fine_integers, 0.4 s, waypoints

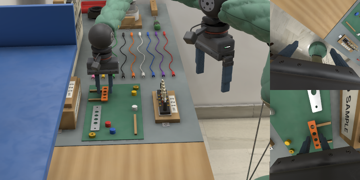R 758 -269 27, 0 0 -100, 92 -39 0, 32. L 631 224 266, 0 0 -100, 0 -100 0, 110. Camera 1232 1108 790, -35 -81 -47, -91 41 -2
75767,-26927,2749,-26138,-17371,39,3220,63056,22427,26586,-31393,-17,29,11000

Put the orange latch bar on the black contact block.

75740,-26948,1799,-26143,-17372,43,3220,63055,22444,26550,-31387,-23,30,11000
